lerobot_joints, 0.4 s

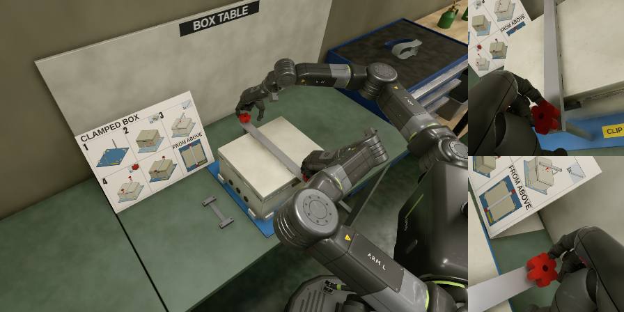R joints 102 51 -95 77 -96 59 -161, 621 -324 199, 0 -1 -100, 99 16 0, 38, tips 15 12 124, 16 87 125, 6 44 74, -10 40 66, -21 39 60. L joints 112 -6 -92 109 71 -89 106, 329 -146 200, 1 0 -100, -98 18 -1, 38, tips 15 -12 124, 14 -88 125, 6 -43 74, -10 -40 66, -21 -39 60. Torso joints 304. Base. Camera 340 487 943, 26 -61 -75, -92 -40 1
{"right_j1.pos": 102.1, "right_j2.pos": 51.4, "right_j3.pos": -95.1, "right_j4.pos": 77.1, "right_j5.pos": -96.1, "right_j6.pos": 58.8, "right_j7.pos": -161.1, "right_grip.pos": 40, "right_thumb_x.pos": 14.6, "right_thumb_y.pos": 12.3, "right_thumb_z.pos": 123.9, "right_index_x.pos": 15.8, "right_index_y.pos": 87.1, "right_index_z.pos": 125.5, "right_middle_x.pos": 6.4, "right_middle_y.pos": 43.7, "right_middle_z.pos": 73.9, "right_ring_x.pos": -10.0, "right_ring_y.pos": 40.4, "right_ring_z.pos": 65.8, "right_little_x.pos": -21.5, "right_little_y.pos": 38.7, "right_little_z.pos": 59.7, "left_j1.pos": 111.6, "left_j2.pos": -5.9, "left_j3.pos": -92.3, "left_j4.pos": 109.3, "left_j5.pos": 70.9, "left_j6.pos": -89.4, "left_j7.pos": 106.1, "left_grip.pos": 40, "left_thumb_x.pos": 15.3, "left_thumb_y.pos": -12.1, "left_thumb_z.pos": 124.4, "left_index_x.pos": 13.7, "left_index_y.pos": -87.6, "left_index_z.pos": 125.0, "left_middle_x.pos": 6.2, "left_middle_y.pos": -43.4, "left_middle_z.pos": 73.8, "left_ring_x.pos": -9.6, "left_ring_y.pos": -39.9, "left_ring_z.pos": 65.9, "left_little_x.pos": -21.3, "left_little_y.pos": -38.6, "left_little_z.pos": 59.6, "t1.pos": 304.4, "forward.pos": 0.0, "left.pos": 0.0, "turn_left.pos": 0.0}

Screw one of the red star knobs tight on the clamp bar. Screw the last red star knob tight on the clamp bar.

{"right_j1.pos": 103.0, "right_j2.pos": 56.7, "right_j3.pos": -95.1, "right_j4.pos": 85.4, "right_j5.pos": -98.0, "right_j6.pos": 60.1, "right_j7.pos": -157.7, "right_grip.pos": 34, "right_thumb_x.pos": 14.6, "right_thumb_y.pos": 11.5, "right_thumb_z.pos": 123.9, "right_index_x.pos": 14.5, "right_index_y.pos": 76.8, "right_index_z.pos": 125.2, "right_middle_x.pos": 6.4, "right_middle_y.pos": 43.7, "right_middle_z.pos": 74.0, "right_ring_x.pos": -10.0, "right_ring_y.pos": 40.5, "right_ring_z.pos": 65.6, "right_little_x.pos": -21.3, "right_little_y.pos": 38.7, "right_little_z.pos": 59.8, "left_j1.pos": 112.2, "left_j2.pos": -6.8, "left_j3.pos": -90.6, "left_j4.pos": 114.2, "left_j5.pos": 72.1, "left_j6.pos": -92.1, "left_j7.pos": 111.2, "left_grip.pos": 35, "left_thumb_x.pos": 15.5, "left_thumb_y.pos": -11.9, "left_thumb_z.pos": 124.4, "left_index_x.pos": 15.7, "left_index_y.pos": -76.9, "left_index_z.pos": 125.0, "left_middle_x.pos": 6.2, "left_middle_y.pos": -43.7, "left_middle_z.pos": 73.4, "left_ring_x.pos": -9.7, "left_ring_y.pos": -39.9, "left_ring_z.pos": 65.9, "left_little_x.pos": -21.1, "left_little_y.pos": -38.6, "left_little_z.pos": 59.7, "t1.pos": 304.5, "forward.pos": 0.1, "left.pos": -0.5, "turn_left.pos": -0.1}
